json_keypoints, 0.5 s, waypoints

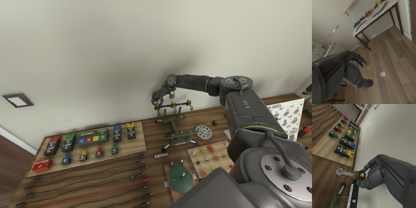R 594 -327 1024, -1 -2 -100, 64 77 -2, 13, tips 12 21 104, 13 59 105, 5 36 62, -8 34 55, -18 33 50. L 469 685 1109, -1 0 -100, 8 -100 0, 44, tips 12 -11 105, 20 -67 105, 6 -68 105, -8 -34 55, -18 -33 50. Base. Head -30 43. Camera 126 -41 1543, 63 -37 -68, -51 -86 0
{"right": {"points": [595.7, -324.8, 1144.0, 583.4, -339.7, 1024.4, 604.9, -314.0, 1023.7], "thumb": [12.4, 21.5, 104.5], "index": [13.0, 58.7, 105.3], "middle": [5.2, 36.4, 62.3], "ring": [-8.5, 33.7, 55.4], "little": [-17.6, 32.9, 50.0]}, "left": {"points": [470.7, 685.1, 1228.9, 472.0, 653.3, 1108.8, 466.9, 717.3, 1109.0], "thumb": [12.4, -10.8, 104.6], "index": [20.3, -67.2, 105.1], "middle": [5.7, -67.9, 104.9], "ring": [-7.9, -33.7, 55.1], "little": [-18.1, -33.2, 49.8]}, "base": [0.0, 0.0, 0.000], "head": [-0.531, 0.752]}

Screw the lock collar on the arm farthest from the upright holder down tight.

{"right": {"points": [594.5, -324.8, 1143.8, 582.8, -325.2, 1023.9, 602.8, -325.7, 1023.6], "thumb": [14.7, 38.8, 98.9], "index": [15.7, 38.7, 99.0], "middle": [5.3, 36.4, 57.5], "ring": [-8.4, 33.7, 51.0], "little": [-16.8, 33.0, 46.5]}, "left": {"points": [469.2, 684.0, 1229.3, 471.4, 652.8, 1109.1, 466.9, 717.0, 1109.6], "thumb": [12.5, -10.9, 104.6], "index": [20.3, -67.4, 105.1], "middle": [5.7, -68.0, 104.8], "ring": [-7.9, -33.7, 54.6], "little": [-18.0, -33.3, 49.8]}, "base": [-0.2, -0.2, 0.000], "head": [-0.530, 0.752]}
